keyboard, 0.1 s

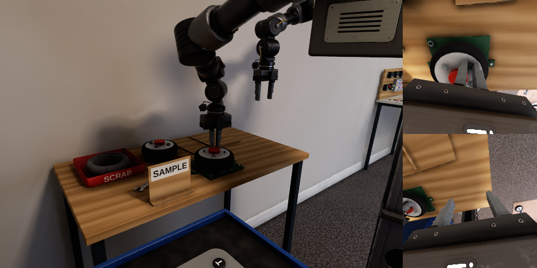R 280 188 1141, 0 100 0, 80 0 60, 70. L 56 341 931, 0 100 0, 93 0 36, 13. Base. Camera 1255, 0 30 95, 100 -1 0

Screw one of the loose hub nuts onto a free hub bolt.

L> d1 e11 x3
